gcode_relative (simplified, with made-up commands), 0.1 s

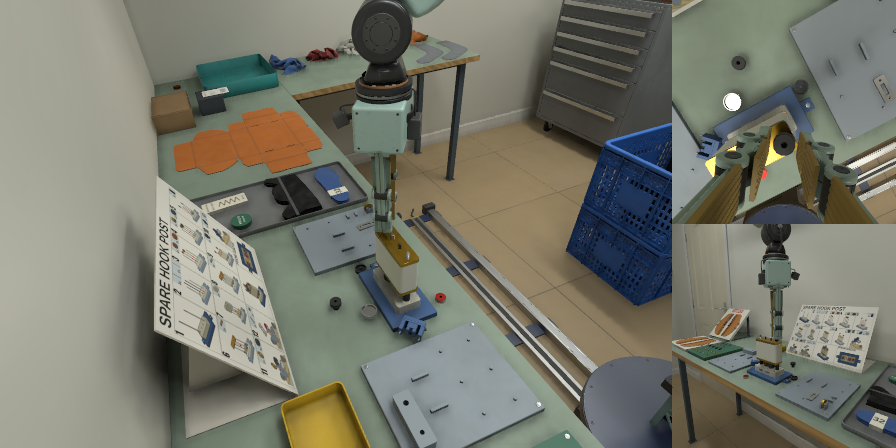R 722 -387 175, 0 0 -100, -59 -81 0, 31. Base. Camera 998 182 647, -23 -76 -61, -93 35 -8

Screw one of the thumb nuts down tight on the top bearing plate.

G91 G1 X0.0 Y0.0 Z0.0 A-0.2 B-0.1 C8.7 S31.3
